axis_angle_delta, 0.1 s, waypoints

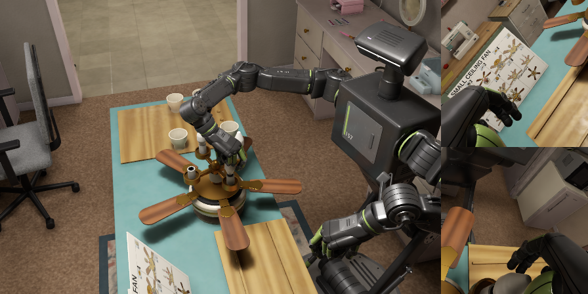R 473 -142 277, -1 1 -100, -69 73 1, 41, tips 15 19 124, 23 75 125, 6 75 125, -10 40 66, -21 39 60. L 433 346 367, 0 -1 -100, -82 57 0, 48, tips 15 -15 124, 24 -78 125, 6 -79 126, -9 -40 66, -22 -39 60. Base. Camera 916 843 1220, -30 -72 -63, -91 41 -4

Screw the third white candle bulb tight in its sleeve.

right position: -0.1 0.0 0.0; rotation: -0.02 -0.01 1.00 43.1; gripper: 4.2; thumb: 0.0 -0.1 0.0; index: 0.1 0.0 0.0; middle: 0.0 0.0 0.0; little: 0.1 0.0 -0.1
left position: 0.0 0.0 0.0; rotation: -0.74 -0.31 0.60 0.2; gripper: 4.9; thumb: 0.0 0.1 0.0; index: 0.0 0.0 0.0; middle: 0.0 -0.1 0.0; ring: 0.0 0.0 0.0; little: 0.1 0.1 -0.1
base: 0.0 0.0 0.0
